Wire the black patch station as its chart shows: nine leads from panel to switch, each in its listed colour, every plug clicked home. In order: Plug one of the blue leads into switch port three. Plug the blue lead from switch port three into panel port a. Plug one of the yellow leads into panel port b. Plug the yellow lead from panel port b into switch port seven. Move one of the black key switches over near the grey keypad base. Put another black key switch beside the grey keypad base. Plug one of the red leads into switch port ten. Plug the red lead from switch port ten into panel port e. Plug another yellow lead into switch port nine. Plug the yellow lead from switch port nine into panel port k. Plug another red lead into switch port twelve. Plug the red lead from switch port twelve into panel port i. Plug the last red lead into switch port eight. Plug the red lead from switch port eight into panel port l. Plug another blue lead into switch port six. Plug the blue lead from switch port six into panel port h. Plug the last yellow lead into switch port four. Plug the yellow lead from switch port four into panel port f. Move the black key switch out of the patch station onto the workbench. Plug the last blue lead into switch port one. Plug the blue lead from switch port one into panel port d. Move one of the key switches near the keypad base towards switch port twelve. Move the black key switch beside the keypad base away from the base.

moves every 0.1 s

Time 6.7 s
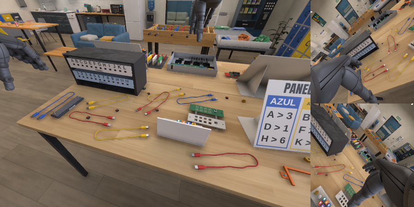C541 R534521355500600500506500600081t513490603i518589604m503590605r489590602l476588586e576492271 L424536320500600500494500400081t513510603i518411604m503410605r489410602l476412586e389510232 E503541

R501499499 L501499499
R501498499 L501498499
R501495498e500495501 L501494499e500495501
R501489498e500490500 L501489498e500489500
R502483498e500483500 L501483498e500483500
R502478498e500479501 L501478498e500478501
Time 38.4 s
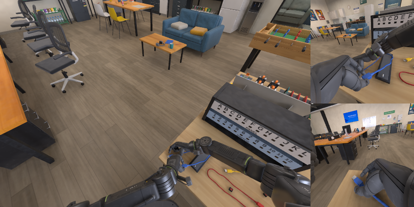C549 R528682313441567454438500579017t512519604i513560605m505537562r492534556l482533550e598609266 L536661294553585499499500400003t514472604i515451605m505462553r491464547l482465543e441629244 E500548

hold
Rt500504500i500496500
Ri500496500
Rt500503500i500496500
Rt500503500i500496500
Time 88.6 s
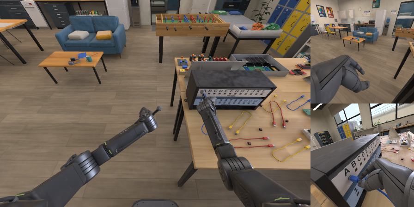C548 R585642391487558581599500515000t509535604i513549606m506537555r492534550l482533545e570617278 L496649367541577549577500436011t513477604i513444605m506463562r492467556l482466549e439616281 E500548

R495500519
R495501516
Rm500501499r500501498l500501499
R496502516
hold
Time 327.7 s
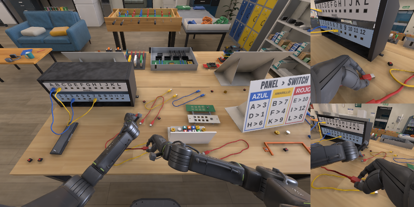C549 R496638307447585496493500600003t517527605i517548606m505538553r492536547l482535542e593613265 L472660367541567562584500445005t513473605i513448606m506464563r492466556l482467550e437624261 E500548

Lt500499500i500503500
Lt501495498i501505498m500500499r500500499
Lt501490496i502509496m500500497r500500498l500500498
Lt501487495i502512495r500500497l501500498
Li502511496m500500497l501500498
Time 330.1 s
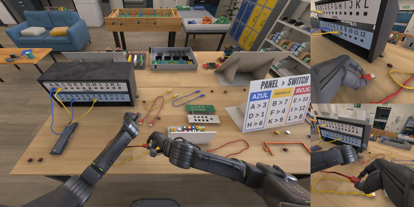C549 R496631308447585497494500600003t516527604i517548606m505538553r492536547l482535542e593612267 L472657366541567562583500445003t513471604i514449605m506462553r491465547l482465543e437624260 E500548

R507450509500503500500e498486524 L498476497
R510445514500505500500e501476533 L496470496
R516451524500507500500e509464537 L486468493500501500500
R522462533500510500500e516458533 L474469489499502501500
R526479538500512500500e520459523 L460467485498503502500
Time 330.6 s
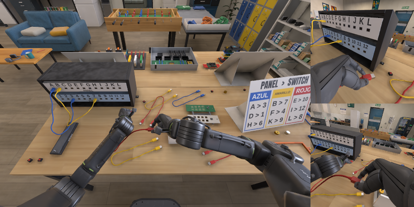C549 R503612318447585502505500600003t516527604i517548606m505538553r492536547l482535542e596600280 L466645364541568561583500444003t513471604i514449605m506462553r491465547l482465543e430623259 E500548

R525492537500512500500e520464515 L452463482498503502500
R522502532500510500500e517472508 L446459480498504502500
R518506526501508500500e512483503 L444457479497504502500
R512505516501505500500 L444456479497504502500
R506503507 L445457480497504502500
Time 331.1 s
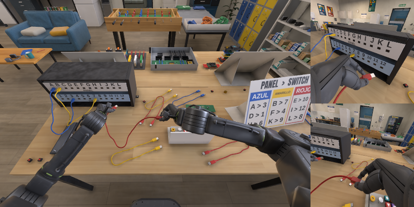C549 R511612330448585509517500599003t516527604i517548606m505538553r492536547l482535542e603589284 L442627355542571556580500440003t513471604i514449605m506462553r491465547l482465543e408614253 E500548

L450461482498504502500e451461484
L455465483498504502500
L462470485498503502500
L469474488
L481483493499501501500
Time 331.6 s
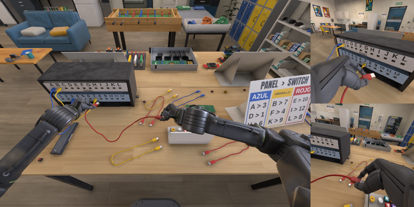C549 R511613331448585510517500598003t516527604i517548606m505538553r492536547l482535542e603589284 L425614349543574552577500436003t513471604i514449605m506462553r491465547l482465543e390598246 E500548

hold
L498497498
hold
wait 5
L501500498
hold
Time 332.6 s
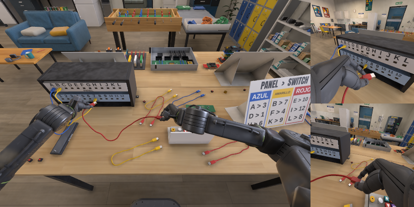C549 R511613331448585510517500598003t516527604i517548606m505538553r492536547l482535542e603589284 L423613348543574551577500436003t513471604i514449605m506462553r491465547l482465543e388596244 E500548

hold
hold
R501499499t503517494 L501498499
R501495499e499496501 L501494499e499495501
R501487499e499489501 L501487499e499487501
R500478499e499481501 L500478499e499480501
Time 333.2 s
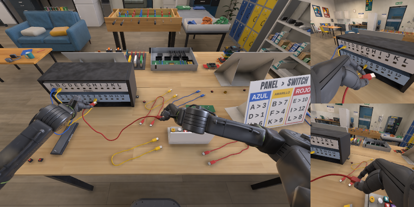C549 R511612331448585510517500598003t516527604i517548606m505538553r492536547l482535542e603589284 L423612348543574551577500436003t513471604i514449605m506462553r491465547l482465543e387596244 E500548

R500470499e499475502 L500471499e500475502
R501468499e499472502 L500468499e500473502
R501470499e499472502 L501469499e500473502
R501474499e500474500 L501473499e500474501
R501476499e499475500 L501475499e500475500
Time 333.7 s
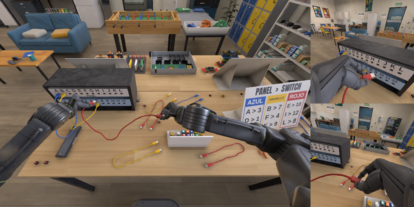C549 R511611331448585510517500598003t516527604i517548606m505538553r492536547l482535542e603588285 L423611348543574551577500436003t513471604i514449605m506462553r491465547l482465543e387595245 E500548

R501475499e499475500 L501474499e500475500
R501477498e500475500 L501476499e501476500
R501483498e500479499 L501483498e502480499
Le502489499
hold
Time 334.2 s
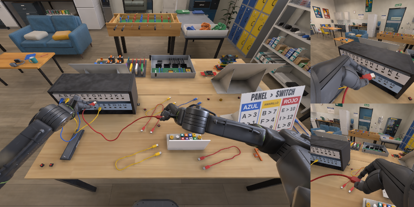C549 R511612331448585510517500598003t516527604i517548606m505538553r492536547l482535542e603589284 L424612348543574551577500436003t513471604i514449605m506462553r491465547l482465543e387596244 E500548

L500499499
hold
hold
hold
hold
R500509499 L503509502500496500500
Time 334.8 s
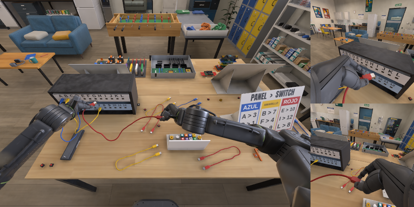C549 R511613331448585510517500598003t516527604i517548606m505538553r492536547l482535542e603589284 L423613348543574551577500436003t513471604i514449605m506462553r491465547l482465543e387596244 E500548

R500519499499501500500 L506520506500491500500
R500529499 L510532512500485500500
R501532499 L513540515501481500500
R501530499 L515550519501476500500
R501523499 L518558522501473500500e561542523
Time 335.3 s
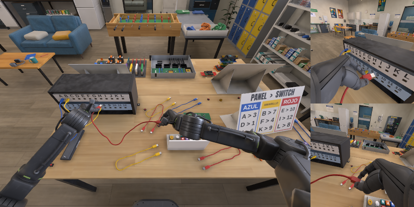C549 R511624331448585509518501598003t516527604i517548606m505538553r492536547l482535542e602594280 L426627354531574560589500454003t513471604i514449605m506462553r491465547l482465543e402610249 E500548

R501513498 L519562524501471500500e566536528
R501506498 L519561525502472500500e566527531
L517555525502475500500e567519531
L514548525501479501500e563511531
R500499499 L510539525501486501500
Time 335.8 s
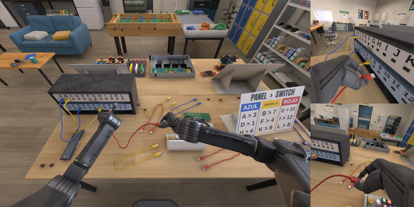C549 R511627330448585509518501598003t516527604i517548606m505538553r492536547l482535542e602595279 L432652366506573569600500492003t513471604i514449605m506462553r491465547l482465543e429622262 E500548

L507530524500491500500e531493532
L503520521e516489528
L500513517
L498507510
hold
